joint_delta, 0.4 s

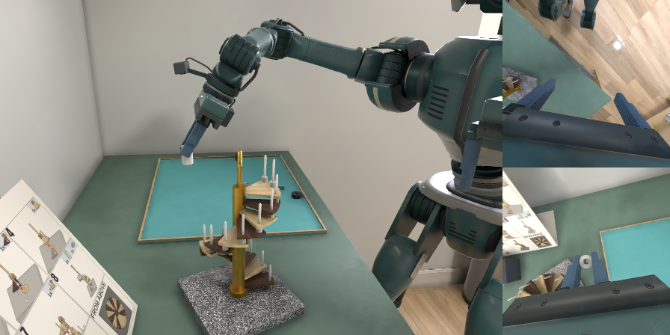R joints 112 51 -111 93 -105 76 73, 583 -334 256, 44 -25 -86, -49 -87 0, 20. L joints 98 47 -75 116 -76 106 -107, 379 174 292, 0 0 -100, 0 100 0, 110. Torso joints 362. Base. Camera 936 307 504, -59 -72 -37, -78 62 2

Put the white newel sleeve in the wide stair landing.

R555465559512581528371480 L499501500501499499500500 B500500500
